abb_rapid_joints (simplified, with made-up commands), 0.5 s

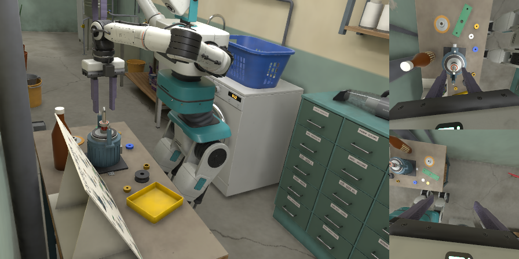R joints -17 131 54 101 136 -106 44, 340 -278 1206, 0 0 -100, 0 -100 0, 128. L joints 113 38 -104 105 108 -86 -14, 433 155 990, 0 0 -100, -98 -20 0, 48. Torso joints 341. Base. Camera 699 1192 1432, -47 -77 -43, -87 48 11
T_ROB_R: MoveAbsJ [-17.2,130.9,53.7,101.2,136.2,-106.1,43.8], v10, fine, tool0;
T_ROB_R: g_MoveTo 128.0;
T_ROB_L: MoveAbsJ [113.4,38.0,-103.9,105.4,107.8,-86.2,-13.7], v10, fine, tool0;
T_ROB_L: g_MoveTo 48.4;
Set_torso [340.7];
Set_base [0.0,0.0,0.0];

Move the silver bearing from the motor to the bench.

T_ROB_L: MoveAbsJ [109.3,37.9,-107.8,107.1,102.9,-80.4,-12.5], v150, fine, tool0;
